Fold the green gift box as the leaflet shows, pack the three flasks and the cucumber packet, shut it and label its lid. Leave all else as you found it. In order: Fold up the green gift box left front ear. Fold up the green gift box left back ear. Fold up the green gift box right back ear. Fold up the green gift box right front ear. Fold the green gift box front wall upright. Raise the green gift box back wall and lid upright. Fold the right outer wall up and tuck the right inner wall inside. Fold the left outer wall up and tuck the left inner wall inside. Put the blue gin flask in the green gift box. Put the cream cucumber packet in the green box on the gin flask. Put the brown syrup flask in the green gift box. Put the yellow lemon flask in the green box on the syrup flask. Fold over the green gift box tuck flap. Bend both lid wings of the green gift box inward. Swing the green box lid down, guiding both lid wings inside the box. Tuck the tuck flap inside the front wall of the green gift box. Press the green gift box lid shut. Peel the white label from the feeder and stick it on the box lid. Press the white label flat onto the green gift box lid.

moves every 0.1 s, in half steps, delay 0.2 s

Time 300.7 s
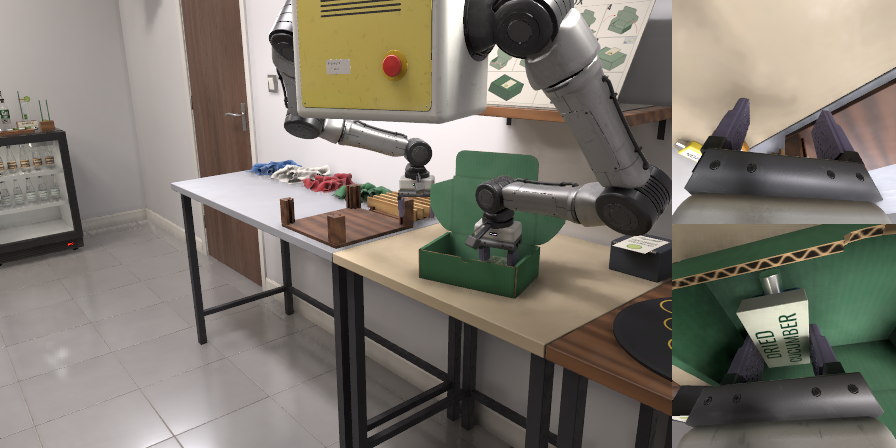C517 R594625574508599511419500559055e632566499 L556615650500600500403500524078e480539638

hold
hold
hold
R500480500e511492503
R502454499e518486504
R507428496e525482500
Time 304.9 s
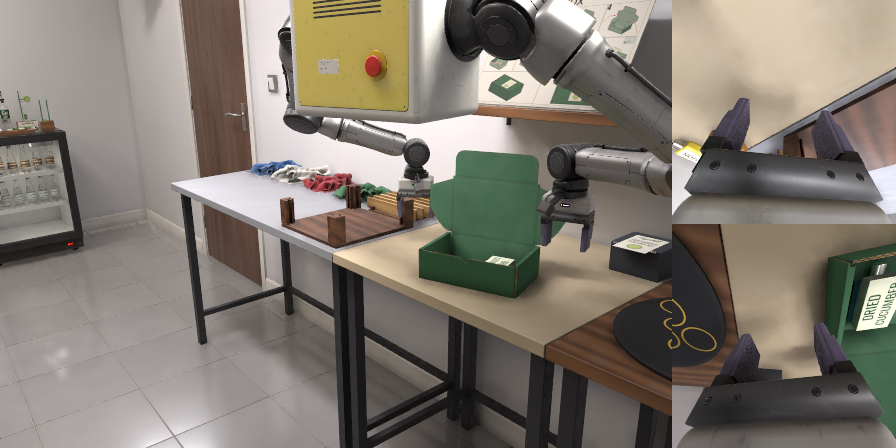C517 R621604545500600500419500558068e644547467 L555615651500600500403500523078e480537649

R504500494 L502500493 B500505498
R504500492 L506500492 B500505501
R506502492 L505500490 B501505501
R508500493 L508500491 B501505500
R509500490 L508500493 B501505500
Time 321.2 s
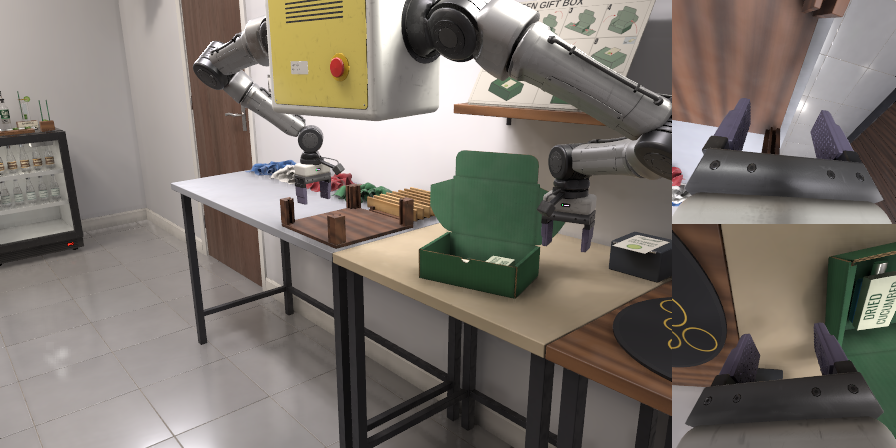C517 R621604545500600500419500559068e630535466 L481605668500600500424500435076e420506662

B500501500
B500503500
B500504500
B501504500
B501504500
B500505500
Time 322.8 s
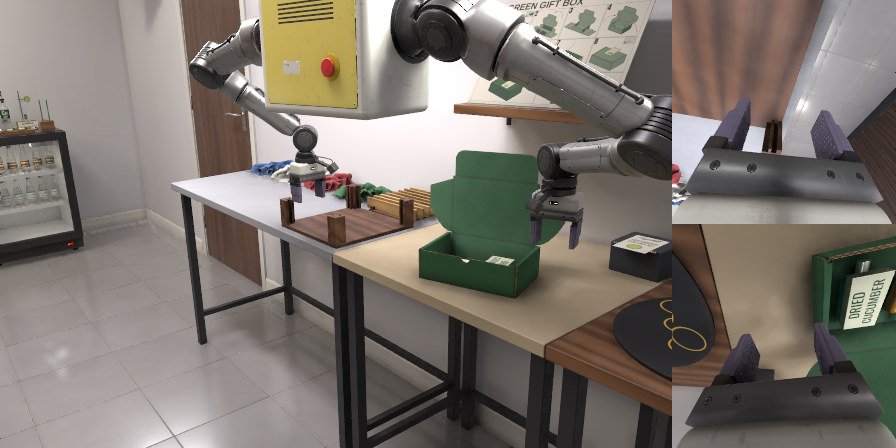C517 R617604550500600500419500559068e626535472 L477605673500600500424500435076e416506667

hold
hold
hold
hold
hold
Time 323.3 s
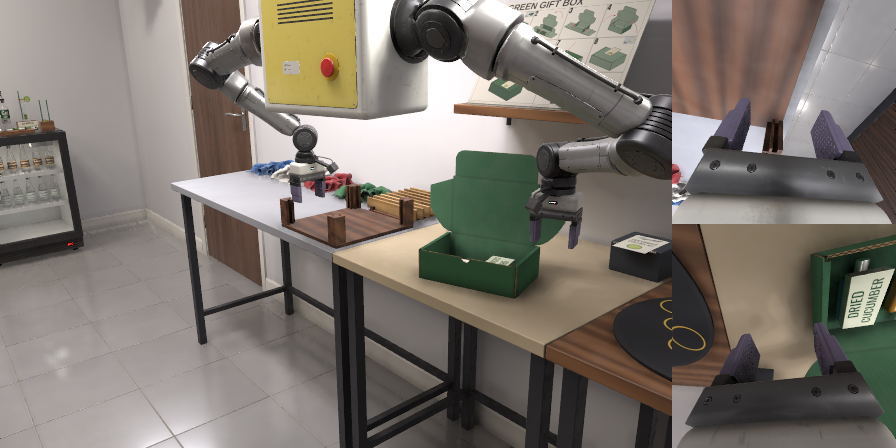C517 R617604550500600500419500559068e626535472 L477605674500600500424500435076e415506668

hold
hold
R500498500 L500498500
Re503506497 Le496502499
Re505514496 Le494506500
Re505518496 Le494508500
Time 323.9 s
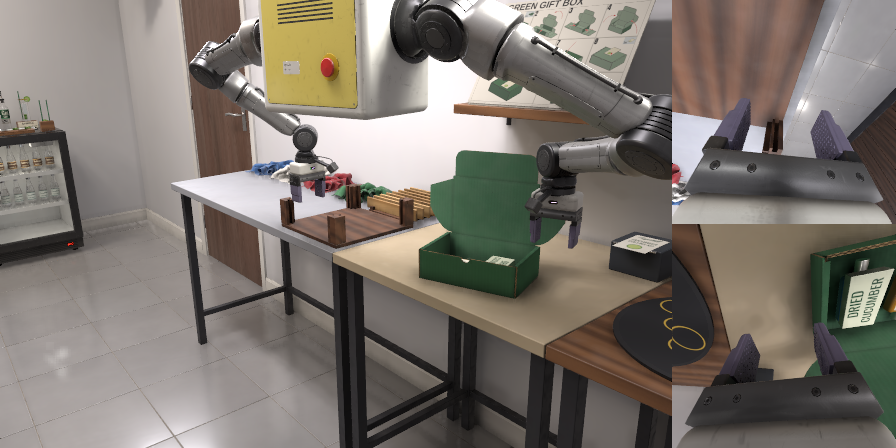C517 R617603551500600500419500559068e626535472 L477605674500600500424500435076e415506668

Re507518496 Le493506498
Re508518497 Le493508498
R500500500e506518498 L500500500e493508498
R500502500e502512499 L500502500e496506499
Re500506500 Le497504499
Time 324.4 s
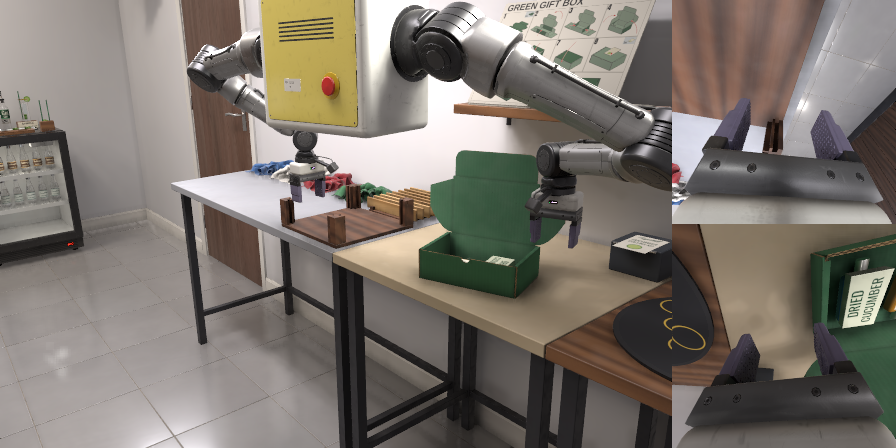C517 R617604551500600500419500559068e628541471 L477605674500600500424500435076e413508667

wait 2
L500500500
hold
L500500500500500500460
L516500503500500500460
L539500508500500500460
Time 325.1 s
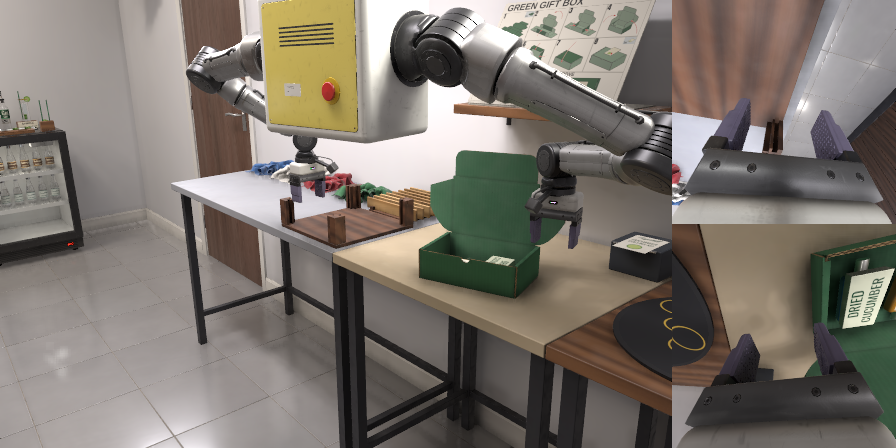C517 R617604551500600500419500559068e628541471 L477605674500600500424500435076e413509667

L566500514
L590500516500500500460
L601500517500500500460e558576521
L605500518500500500460e568572521
L604500520502500499460
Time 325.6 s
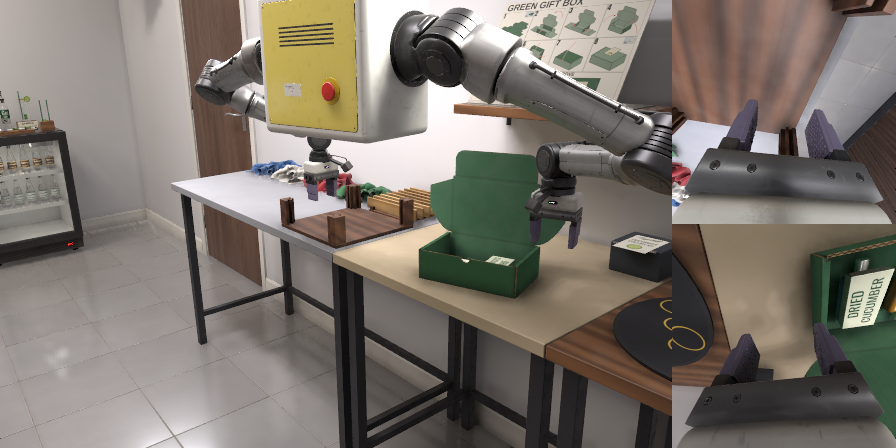C517 R617604551500600500419500559068e628541471 L490605676500600500424500435055e419520669

L604502520502500499463
L603502518
L601500519
L601500519
L603500518
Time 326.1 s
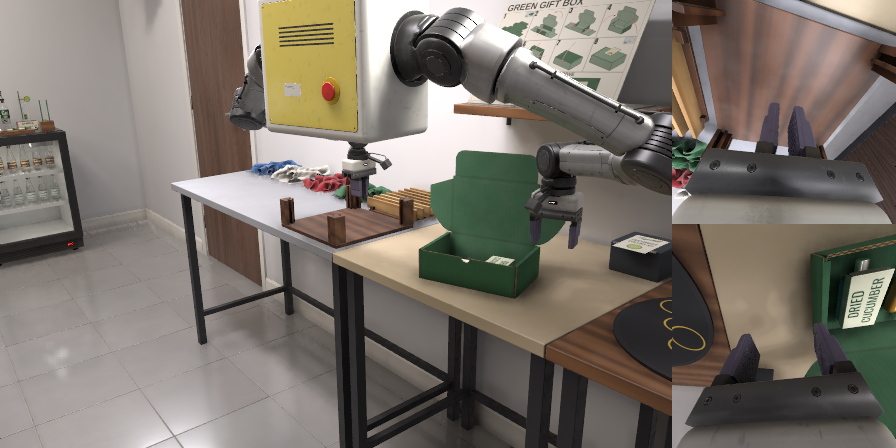C517 R617604551500600500419500559068e628541471 L521606682500600500424500435006e445541674

L603500518e597526507
L604502520e599518505
L602504521501500497500e598516497
L602508516504502494500e596514491
L606514515513504483500
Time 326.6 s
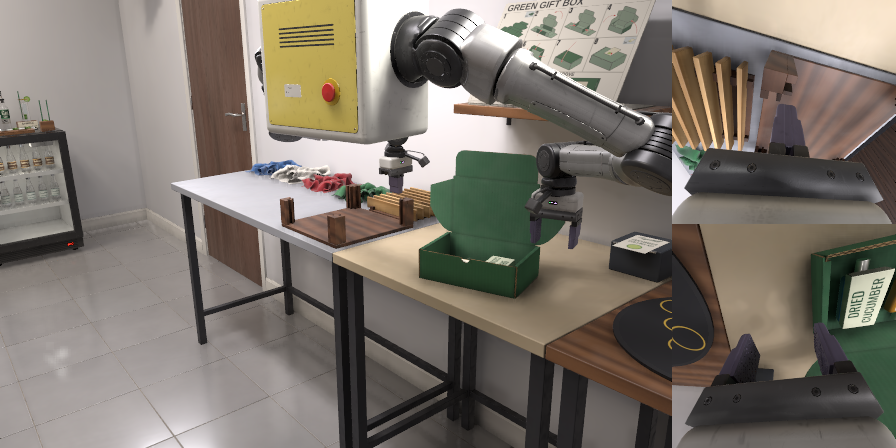C517 R617604551500600500419500559068e628542471 L547606687500600500424500435000e467547676

L607520517521508468500
L606524515526510459500
L606526515530510458500
L606528513530510458500
L606528513530512458500e550524466
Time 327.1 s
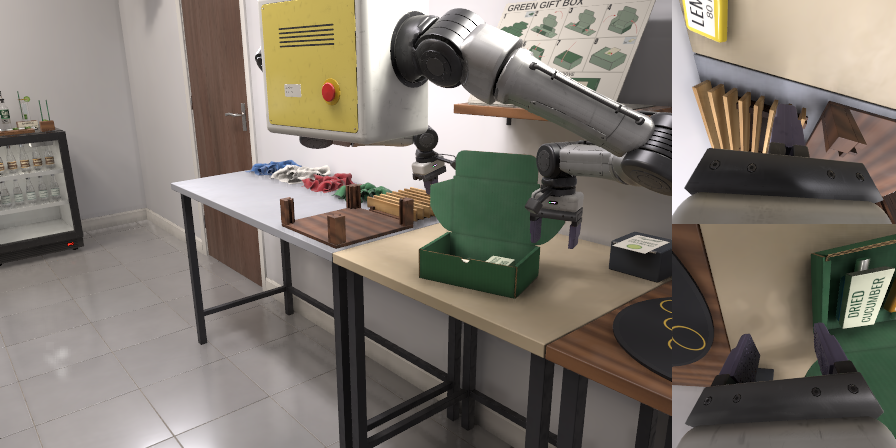C517 R617604551500600500419500559068e628541471 L579611691524596515423528442000e490554669

L606526513530512456500e557522462
L606524513530510456500e565524455
L589522508524508465500
L567516505518508473500
L537508504511504484500
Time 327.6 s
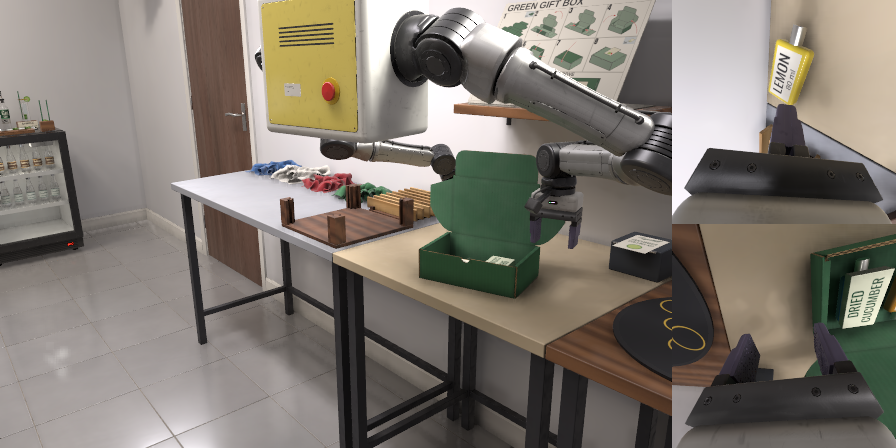C517 R617604551500600500419500559068e628541471 L605617695556576533435565460000e503559661

L511504503506502492500
hold
hold
L503516503
L506530504
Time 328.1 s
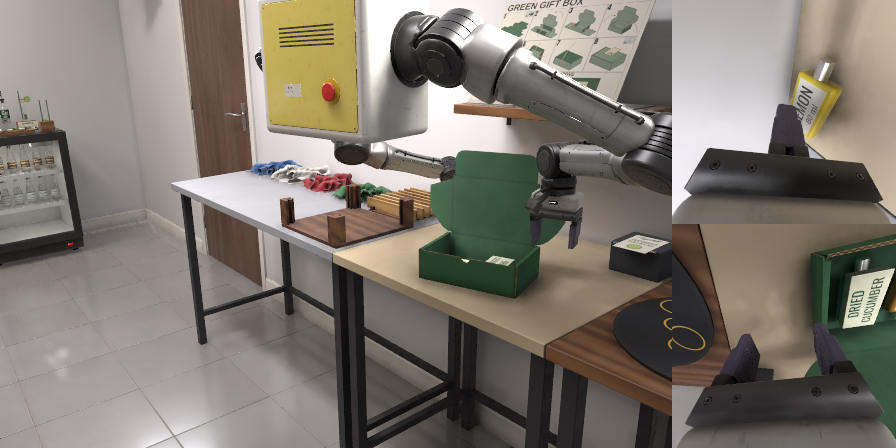C517 R617604551500600500419500559068e628541471 L615619695567564537444577469000e511561655

L503530503
L501524502
L498518501
L500514500
hold
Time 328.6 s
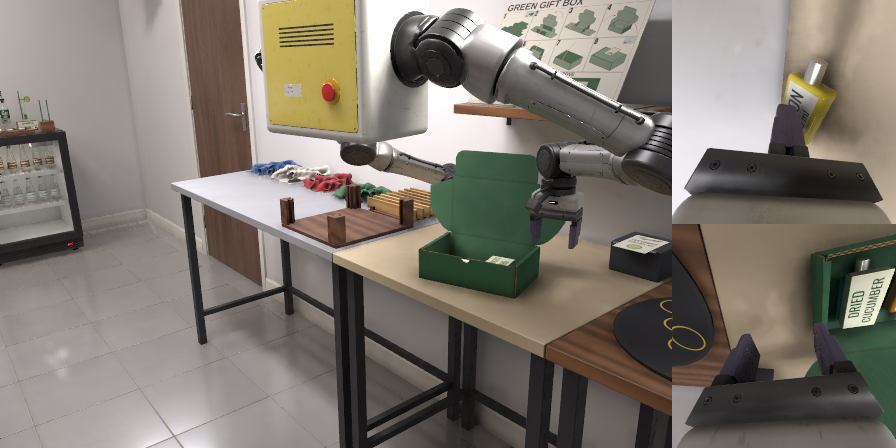C517 R617604551500600500419500559068e628541471 L615625696567564537444577469000e515561652

hold
hold
L485508488497502505500
L473508477494504508500
L457510466494506513500e446508527
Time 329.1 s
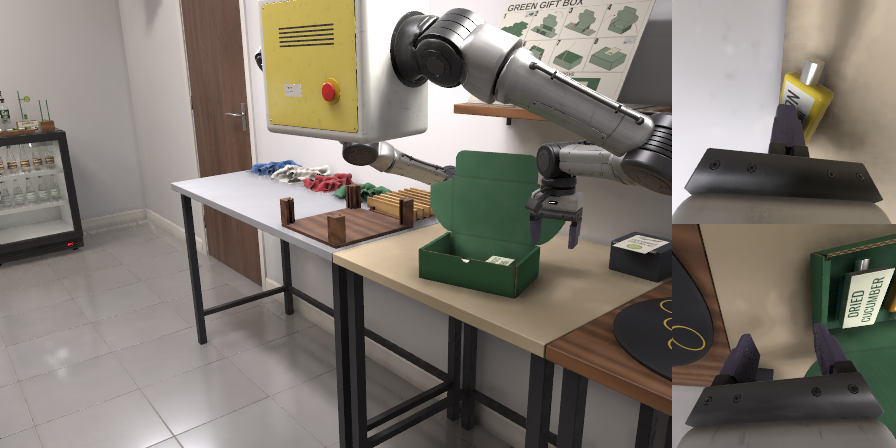C517 R617604551500600500419500559068e628541471 L616626696568564537444577469000e517561651

R497500499 L447510456493510517500e437506532
L440510448492512520500e432506531
L435510446490514520500
L436510448490514520500
L444510451492512520500
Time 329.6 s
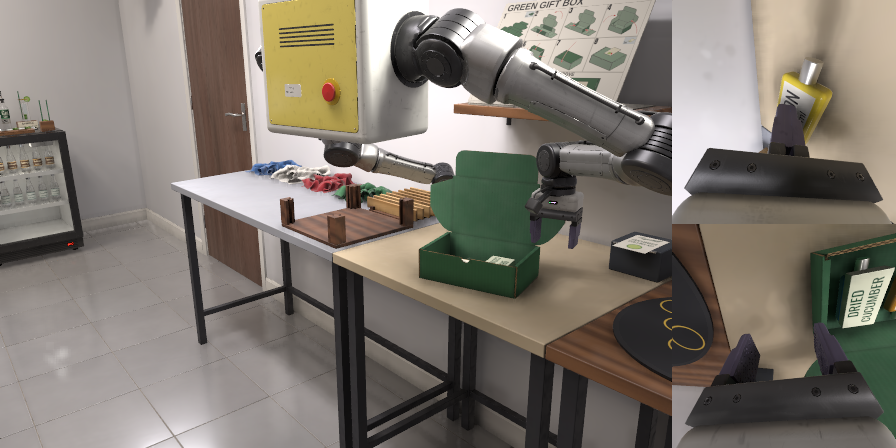C517 R617604551500600500419500559068e628542471 L605626687562573529434569470000e502563658

L455510460494508515500
L467506471496506512540
L480494484496504512540
L491480492495502516540
L497470499494498534540e538464519
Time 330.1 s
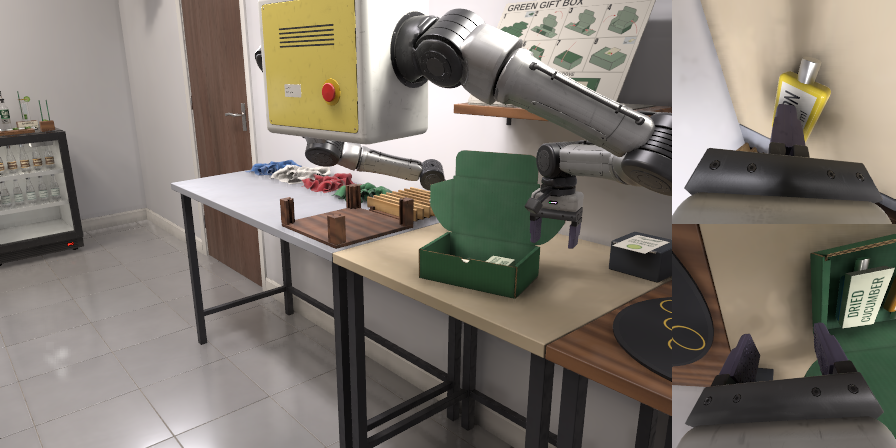C517 R617604551500600500419500559068e628541471 L593627677554582519423557473000e491563662

L498468501494496551540
L498480501494496559540
L495494497494498559540
L497500497495498548538
L497498499497498535500
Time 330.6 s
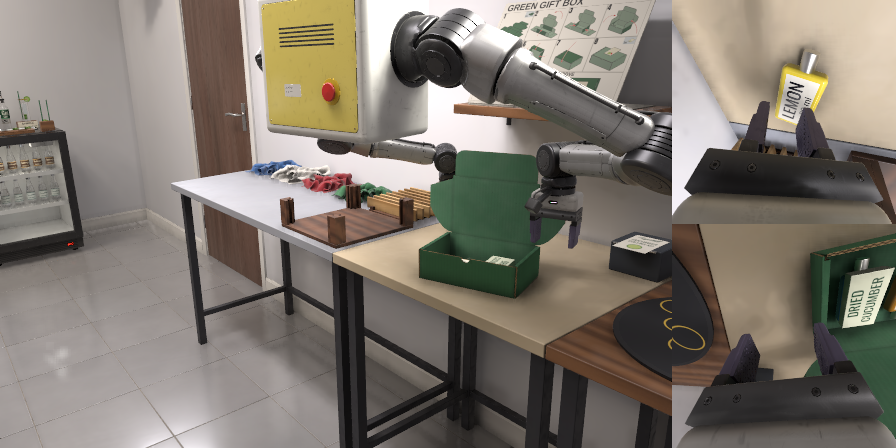C517 R617604551500600500419500559068e628541471 L591621676522596515408526469040e502555665

L498498501500498519500
hold
hold
hold
L497516499
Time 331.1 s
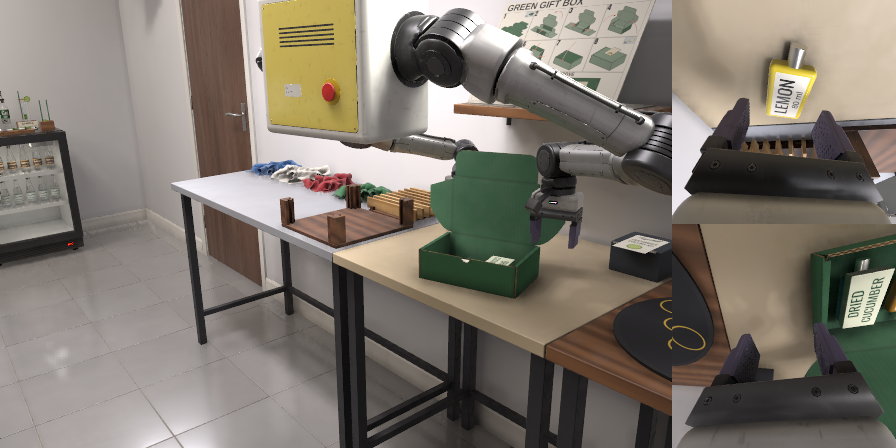C517 R617604551500600500419500559068e628541471 L591620676495599513405500467078e515551661

L497532497
L497542497
L499544498500498500472
L500534500
L500522500
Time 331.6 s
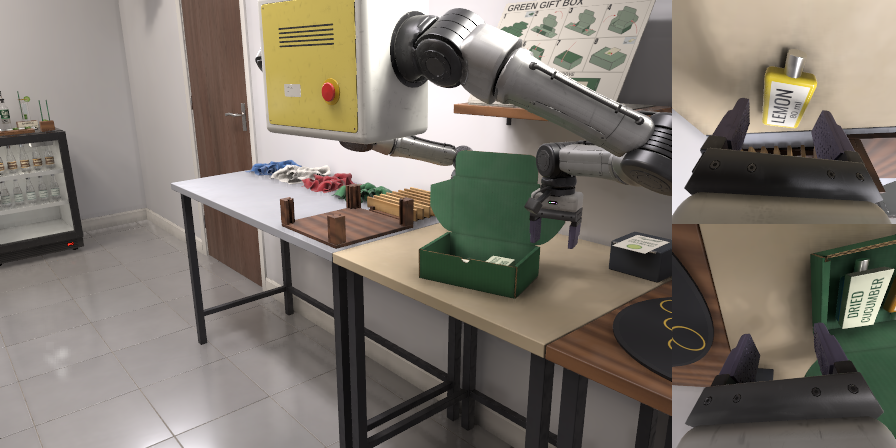C517 R617604550500600500419500559068e628541471 L590626675495599513405500467078e516553658

L500510500
hold
hold
hold
hold
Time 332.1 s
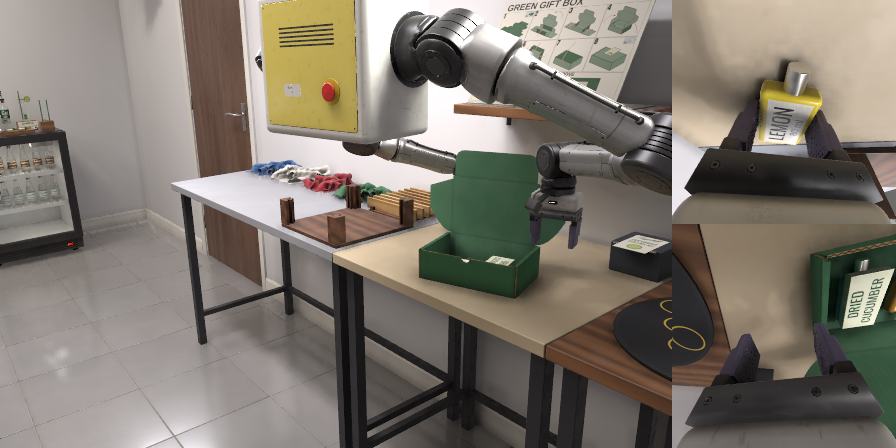C517 R617604551500600500419500559068e628541471 L590632675495599513406500467055e518555655

L501500502500500500494
hold
L500500500
hold
R498496501501500502500 L500498500
R494480508507500508500 L500488500
R489460516512500517460 L494474500
R482438529523500530460 L466460492499502498500e445490544
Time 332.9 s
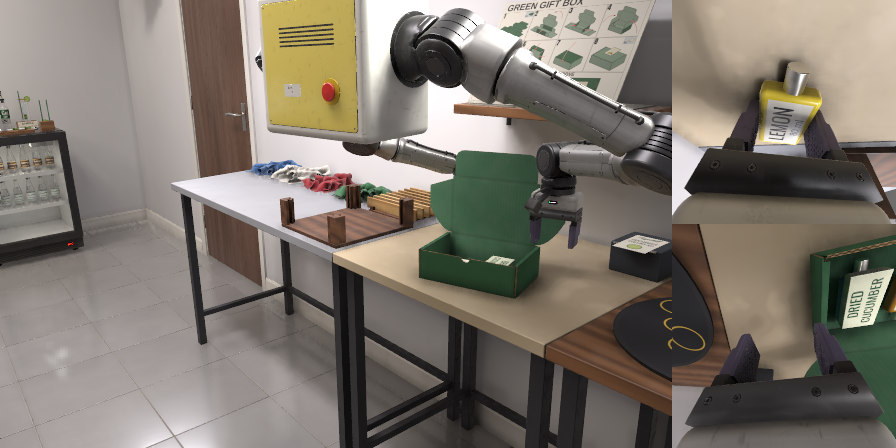C517 R617603551499600500419499559068e628541471 L590632675495599513406500467055e518555655

R473420539531500542460 L435450482499508498500e410490560
R468412542533500548460 L415458467498528501500e399492557
R468408542533500548460 L413468453499550503500e401490546
R472406541535500547460 L416476446499560503500e409486537
R472406543535500547460 L417480441500562500500e415484531
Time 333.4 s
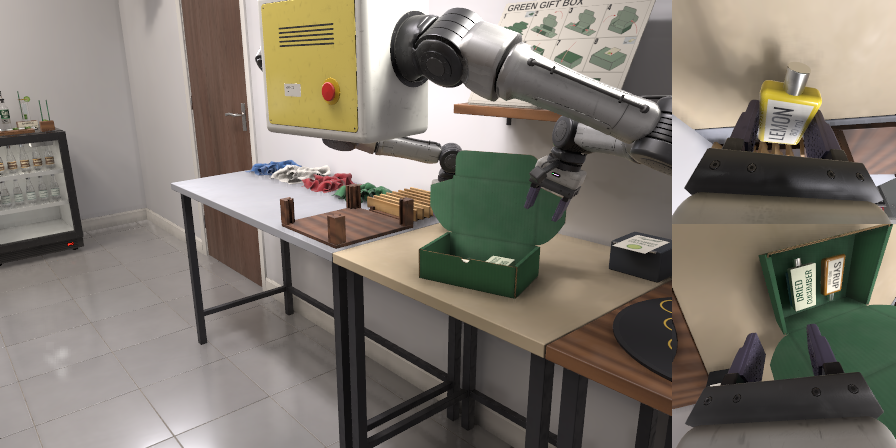C517 R611586559470593522425463554049e629534467 L578621671497599514403501476055e501553667

R477412546533500548500 L417484441500564500500e420482527
R484416552532500546500 L417482441498564501500e427480522
R496432565531500542500 L424480437499562503500e438480517
R505454572527500537500 L432478430499558503500e451484510
R508478567516500524500 L447478419500536500500e472496503
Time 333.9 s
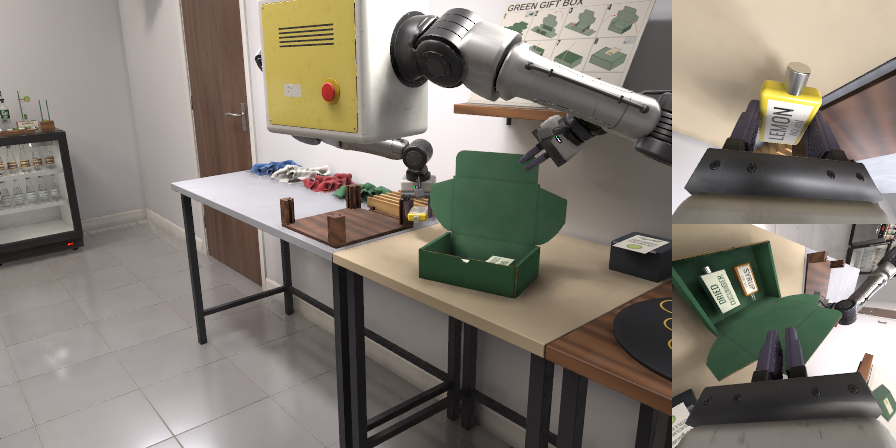C517 R605561571436561546451421536004e630534468 L556615656505599513406501533055e478548675

R506498551508500510500 L461476410500514500500
R505504528 L475476401
L483476400
L487476399
L494476401e549536471
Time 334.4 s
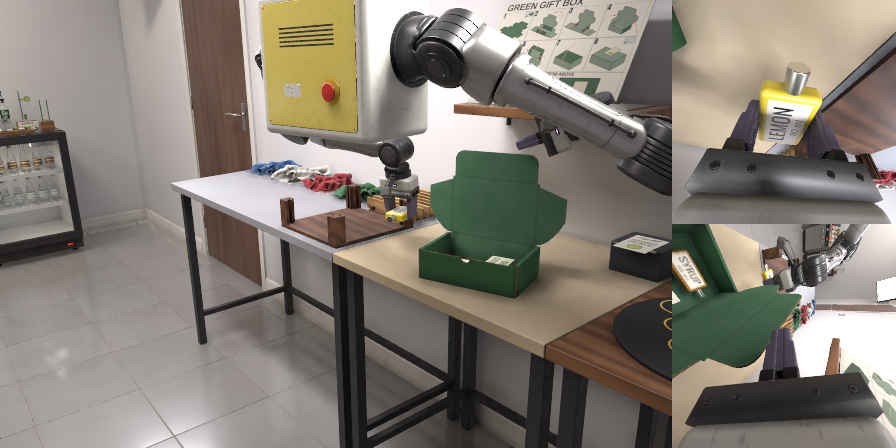C517 R606555586426541553467409524000e630544480 L542608631508599512419500558055e474551673

L517484406e570538464
R500500500 L543494414e584540455
L565504423e590536449
L578510436
L584510442500502500500
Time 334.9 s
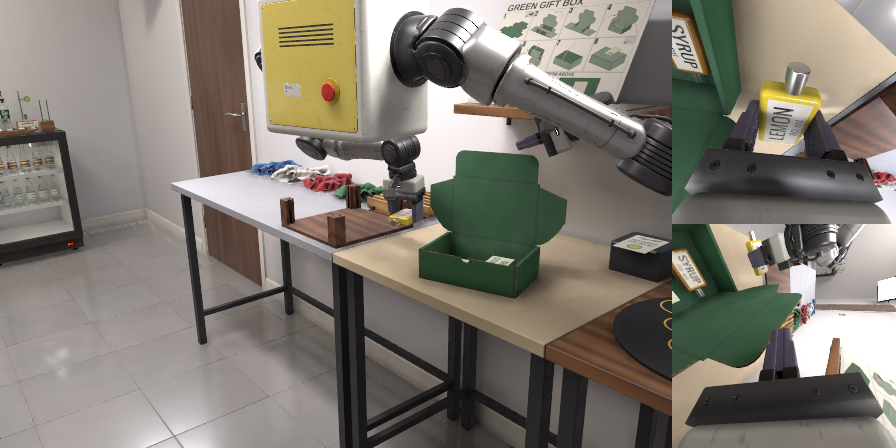C517 R606555586426541553467409524000e630544480 L545604608508599512419500558055e489560665

L584512442
L580520444e573512442
L573532448e564508445
L554550465
L530564482
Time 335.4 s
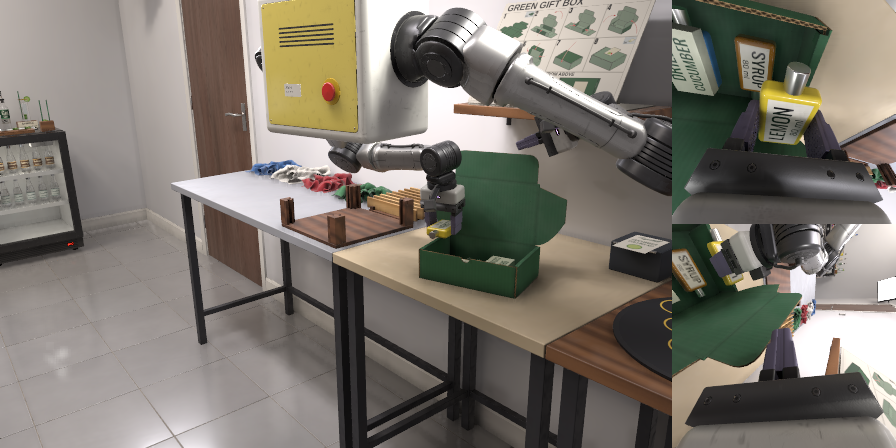C517 R606555585426541553467409524000e630544480 L567608591508599512419499559055e511566649

L509562495
L500548500
L499530503
L499518503500500500513
L498510501
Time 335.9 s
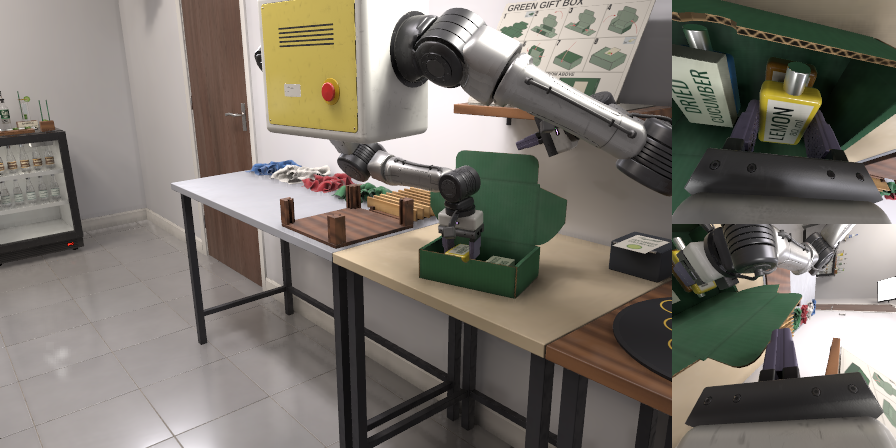C517 R606555585426541553467409524000e630544480 L575623586508599511419500559055e516570640

L500504500
hold
hold
hold
hold
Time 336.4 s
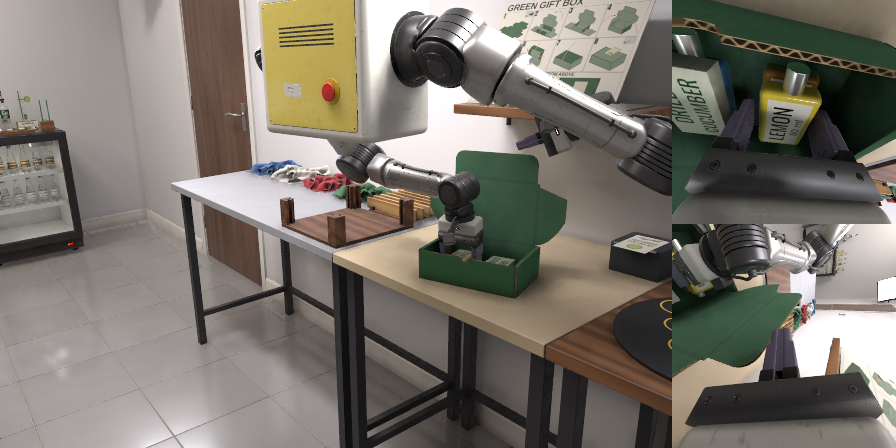C517 R606555585426541553467409524000e630544480 L575625586508599511419500559068e515570639

hold
L500480500
R500502500 L498456501500500500460e508484516
R499510498 L494434506500500500460e508478525
R499518498 L487422517497500497460e497478535
R497518499 L472432530484502484500e453484560
R497514497 L458448546471504472460e403486581
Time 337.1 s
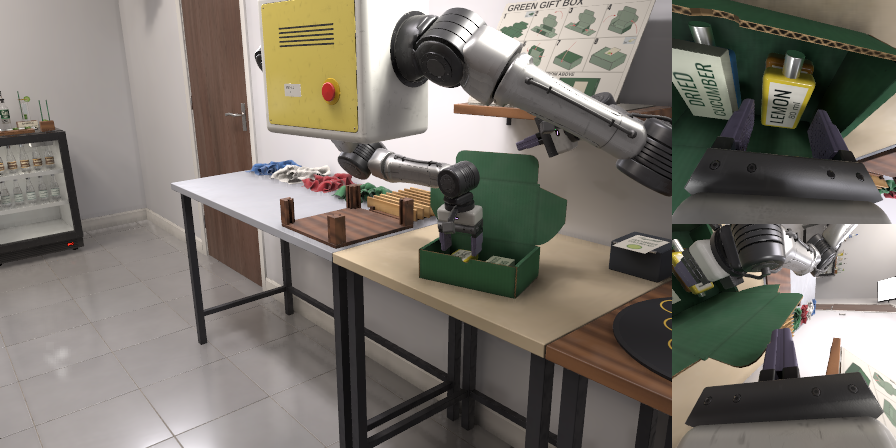C517 R606556585426541553467409524000e630544480 L574617586508599511419500559068e516568642

R489510491 L448462558468504467460e370486584
R483508480 L444470561467502465460e355480576
R476510472 L442472560467502465462e346470569
R472514467 L441472562465504465500e342456557
R471518463 L443472563465504465500e346442545
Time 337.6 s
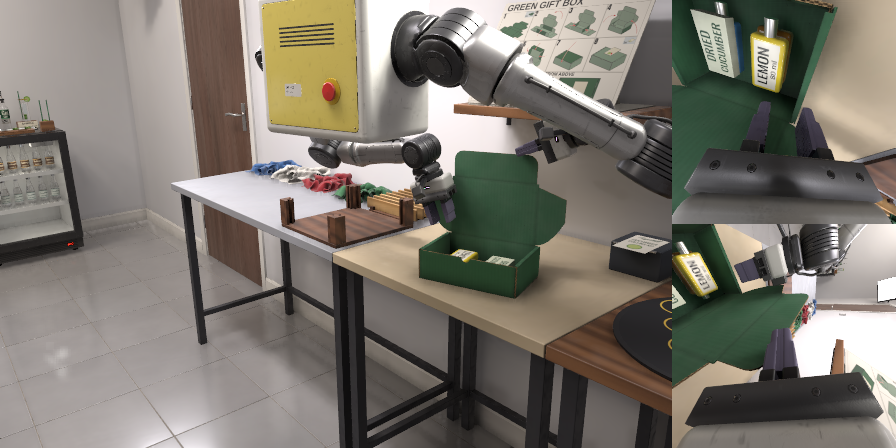C517 R605559583426541554467409523000e629544477 L564603599532594488424533557029e491563662

R468520462 L450470563467504465500
R468522462 L477466563468504467500
R468526462 L510464562470502468500
R472532467 L532472552480500477500
R475538470 L537482534489500487500
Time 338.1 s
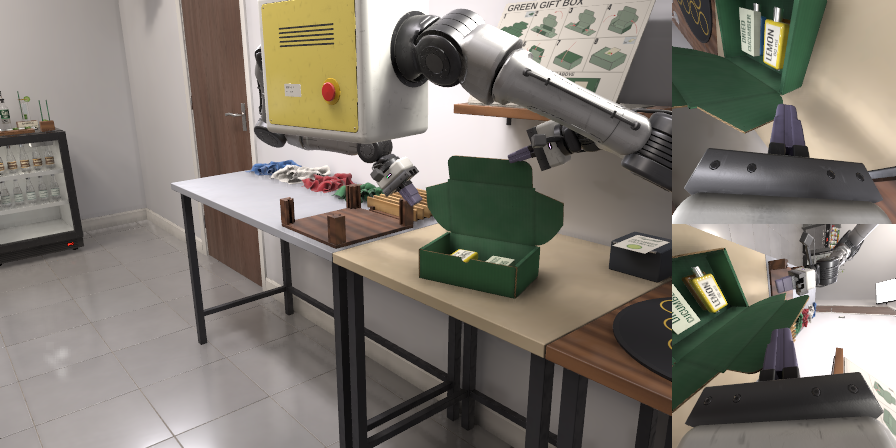C517 R598561573426540554467408523000e626540467 L551594615558571460443571542000e454547674

R479544475 L524492515494500494500
R483546480
R487546487 L498500501
R491546492
R495542497
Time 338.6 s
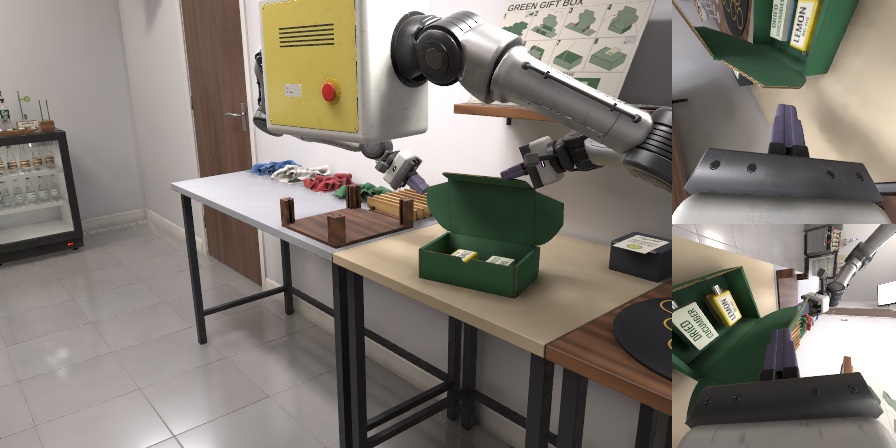C517 R592570566426540554467409523000e623539460 L558590623566558453452581534000e455542677

R499536503
R500536506
R503534508
R500520506
R498502501
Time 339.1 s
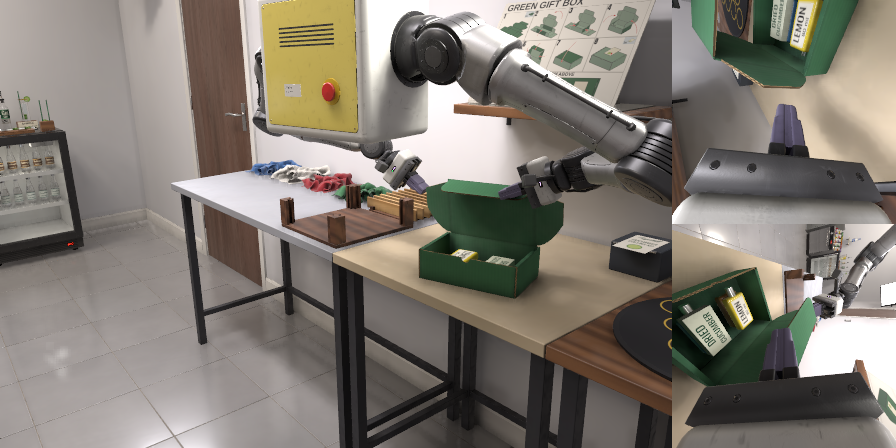C517 R592580565426541554467409524000e620543461 L558590623566558453452581534000e455542677

R494480496
R498466488
R529476467
R569494447
R594508452
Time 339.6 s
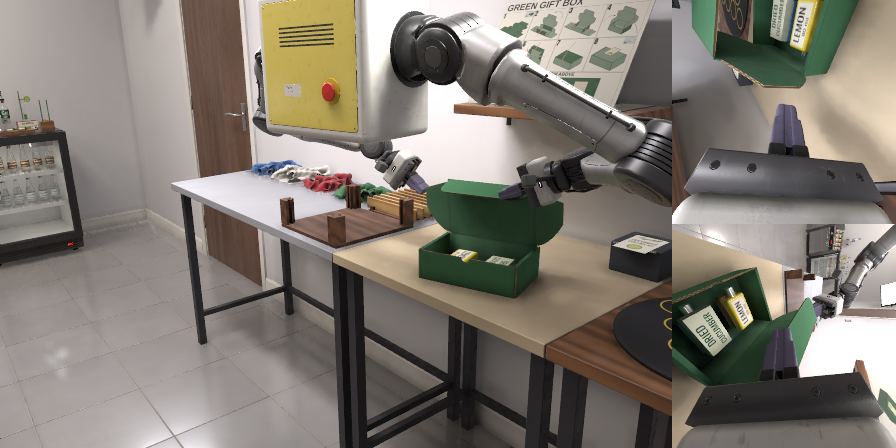C517 R592578564426541553467409524000e621542460 L557590623566559453452581534000e455542677

R600518471
R600526496
R599532518499500498500e515534546
R589536540492500488500
R578540556484500476500
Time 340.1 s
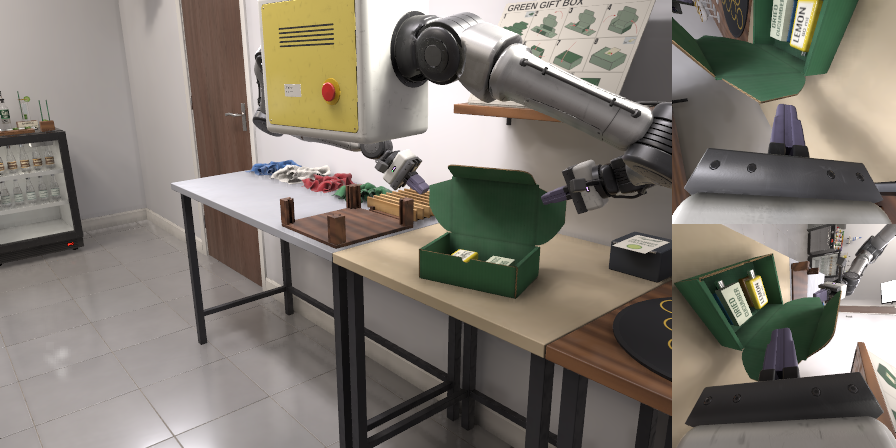C517 R615580555426541553467409524000e621537458 L557590623566558453452581534000e455542677

R557534557484500476500
R538524544487500481500
R520514523492500490500
hold
hold
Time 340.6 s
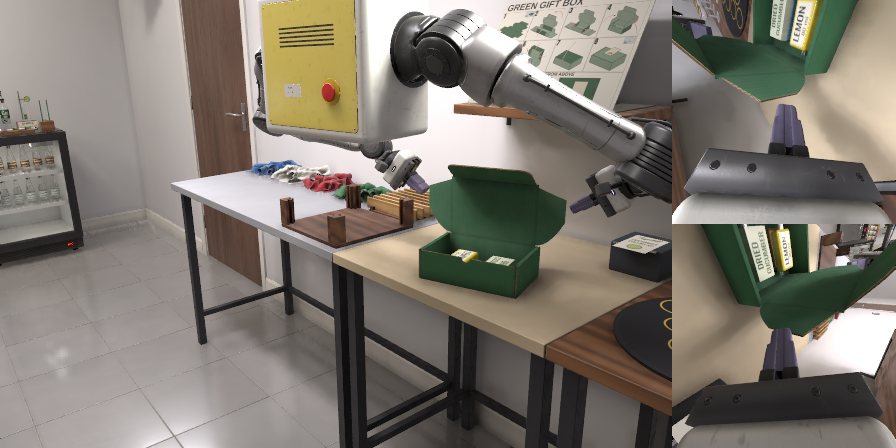C517 R633589567433557548453418533000e627545474 L557590624566559453452581534000e455542677

hold
hold
hold
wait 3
R488500502 L505500490
R476500504 L510500480
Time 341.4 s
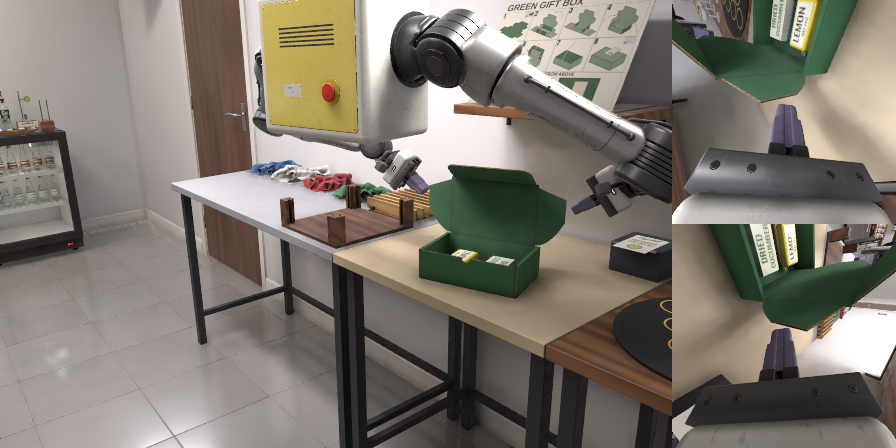C517 R634590568434559547452419534000e627545475 L557590623566559453452581534000e455542677

R476500498 L506500475
R482500489 L497500478
R482502485 L490502478
R482504483 L488504477e496508495
R479506482 L487506475
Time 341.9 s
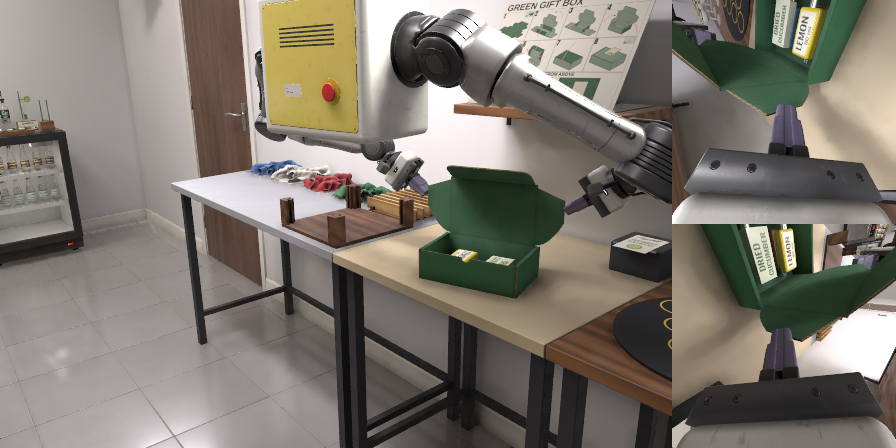C517 R629590567434559547452419534000e627545473 L558590618566559453452581534000e456545675

R477508480 L487508475
R471510476 L485510467
R466512475 L487512462
R457512479 L493512454
R448512484 L499512448
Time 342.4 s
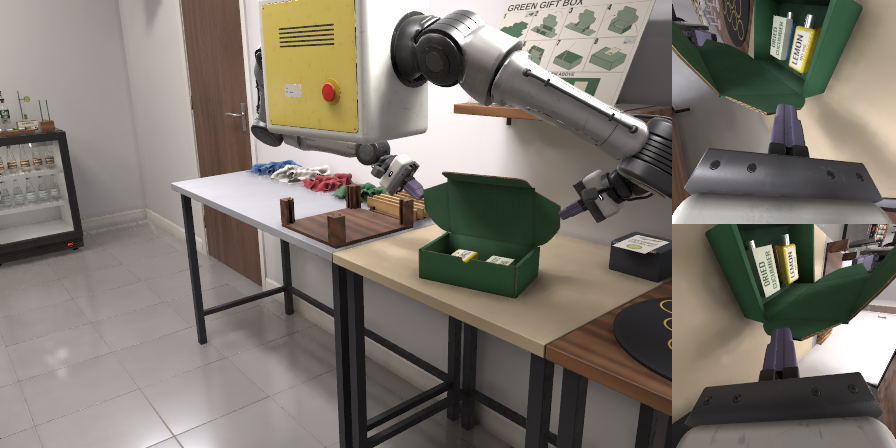C517 R624591561435559548452419534000e625543467 L554591612566558453452581534000e453549673

R441512493 L511512444
R446510501 L518510452
R490500501 L506500492
R538492500 L487492536
R565486510 L486486566
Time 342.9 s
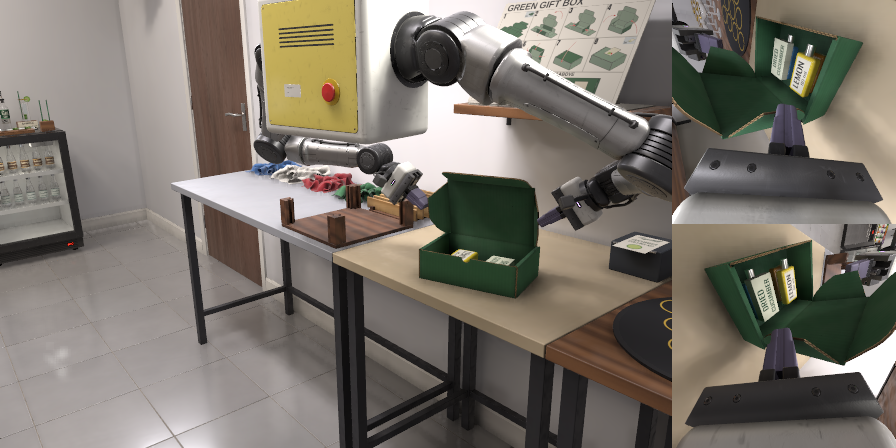C517 R612594558434558547452419534000e622541461 L555594599566558452452581534000e456560666

R566484522 L497484573
R558476546 L525476570e516442541
R539472565 L549472557
R499480559e515512544 L556480517
R462494538 L549494475
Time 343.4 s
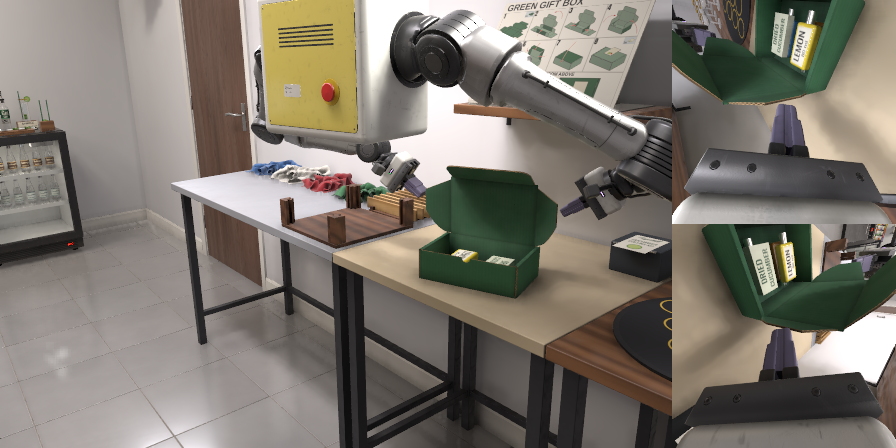C517 R627589565434558547453419534000e625543468 L557589616566558453452581534000e454547674

R448502520 L540502455
R453504518 L533502461
R465500522 L528500476
R475500519500500500500 L524500484
R481500513 L517500488
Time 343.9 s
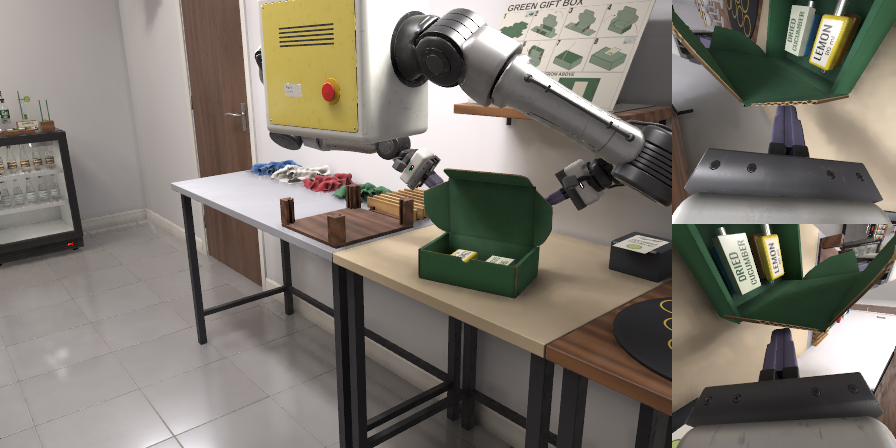C517 R618587574434559547452419534000e626546475 L568587610566559452452581534000e466552673

R487502504 L509500489
R485502492 L497502484
R482504479 L485504475
R470510461 L473510458
R462520449 L465520446
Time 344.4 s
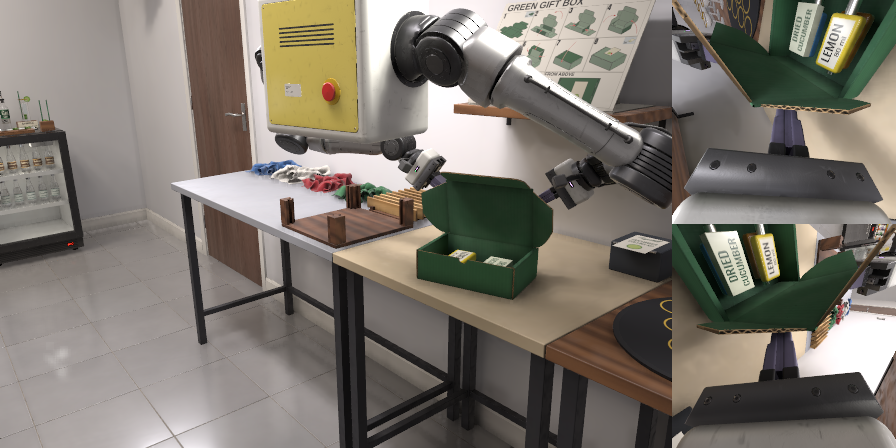C517 R614587574434559547452419534000e626547474 L570587606566559453452581534000e470556670

R458532444 L461532439e476538466
R458542444 L461542441
R463550451 L466550448
R467556458 L470556455
R475554468 L478552465
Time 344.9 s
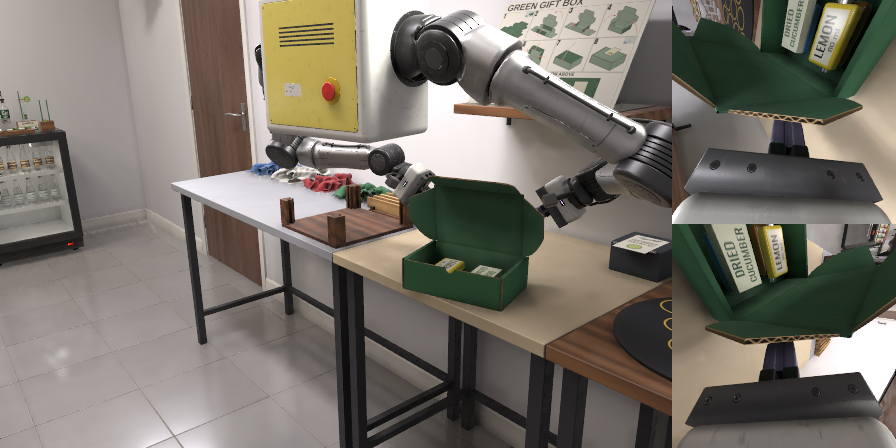C517 R604597561434559547452419534000e621544462 L560597592566559453452581534000e463565661

R482544479 L484544476
R488530489 L491530486
R494516496 L497516492
R497506499
hold
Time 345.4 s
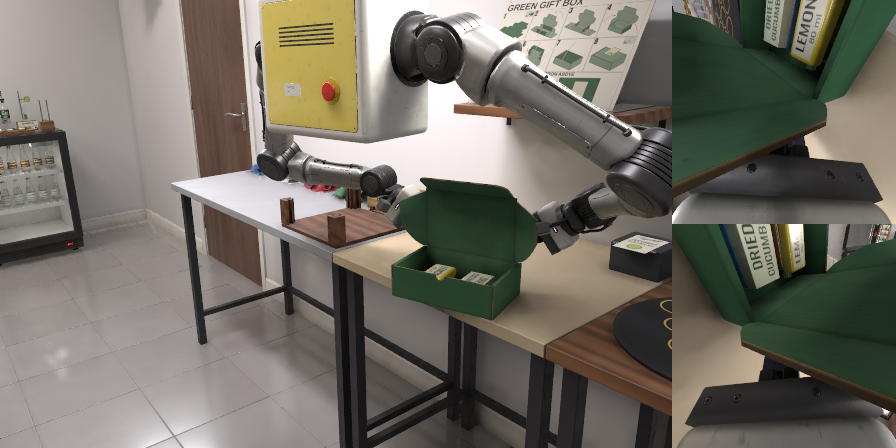C517 R600606555434559547452419534000e618546460 L556606587566559453452581534000e459570655

hold
R509504497500502500500 L493504511
R521510493 L485510524500502500500
R530530488501502502500 L477530531499502498500
R533550485501500504500 L473550528
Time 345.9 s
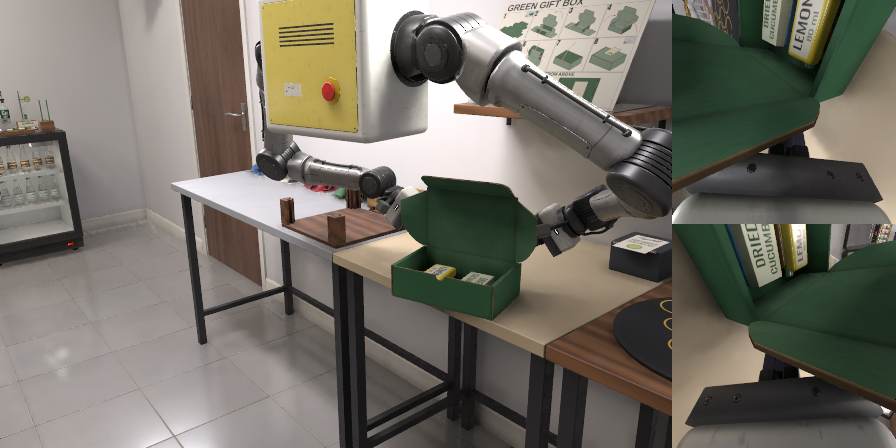C517 R601607555435559547452419534000e618546460 L555607588566559452452581534000e458570656

R521566480501500504500 L473566513497500497500
R505570477503500503500 L478570497496500495500
R487560473503500503500 L480560479
R473544471503500503500 L480544467499500496500
R467524477e490502489 L489526460
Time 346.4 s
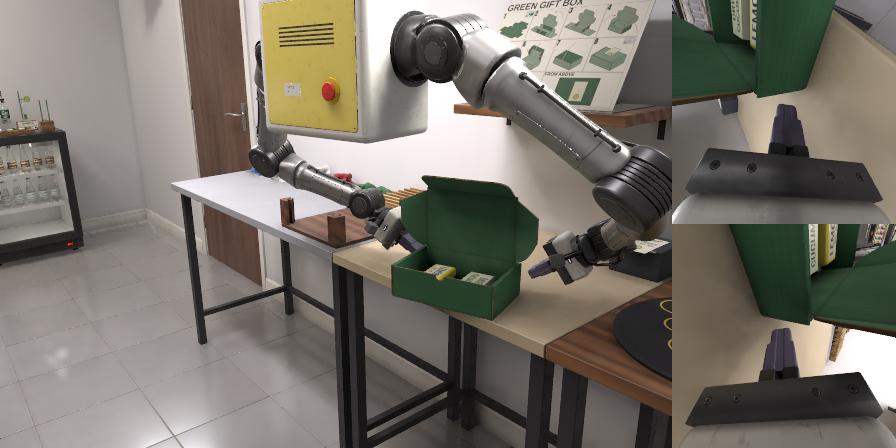C517 R606622550433556549455417533000e614552462 L549622592567555451455583533000e453568656

R465510489 L502510461
R473502501 L513502475e511516484
R482500510 L515500487e517508494
R497500516 L514500504e516502503
R506500523 L520500515
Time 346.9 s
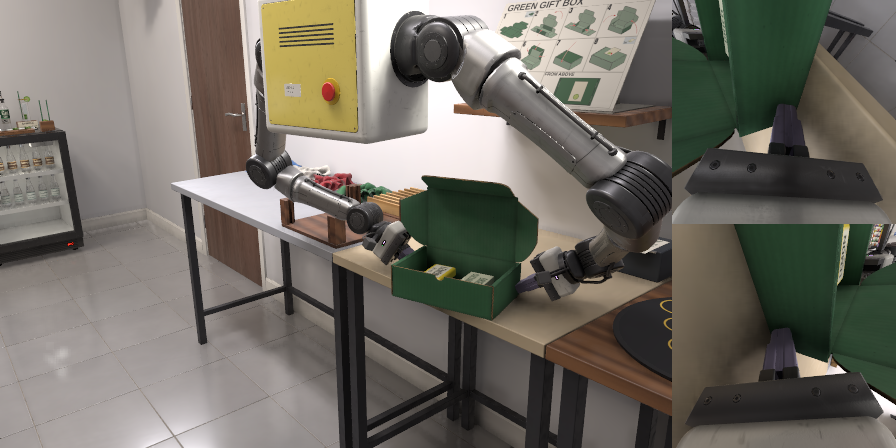C517 R598627546432555549456416532000e611554460 L548627583568554450456584532000e452574648

R518500540 L534500531
R529500556500502500500 L546500548
R537500568 L552500561
R541500573 L558500565498502501500
R541500573 L558500565
